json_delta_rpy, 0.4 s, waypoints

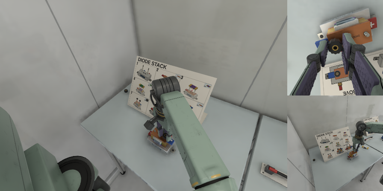R 558 -20 101, 0 0 -100, 19 98 0, 24. Base. Camera 322 -221 612, 45 59 -67, 72 -68 -11

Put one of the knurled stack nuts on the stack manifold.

{"arm": {"position": {"x": 0.1, "y": 0.3, "z": 0.1}, "rotation": {"roll": 0.5, "pitch": 0.0, "yaw": -50.3}, "grip": 0.14}}
